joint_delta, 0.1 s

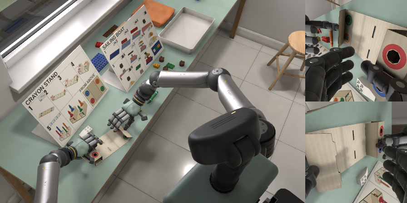R joints 72 39 -96 69 -38 37 40, 620 -107 77, 2 79 -61, 2 61 79, 100, tips 0 -67 142, 23 51 147, 0 50 147, -23 50 146. L joints 68 34 -93 71 -30 29 47, 631 28 74, 9 -82 -56, -4 56 -83, 10, tips 0 17 146, 23 -11 147, 0 -11 147, -23 -11 147. Torso joints 715. Base. Camera -32 379 1336, 41 -45 -79, -71 -71 3

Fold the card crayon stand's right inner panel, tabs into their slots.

R487485512491515515502468t500533503i500500500m500500500r500500500 L485492501485510513496512t500512503i500500500m500500500r500500500 T499
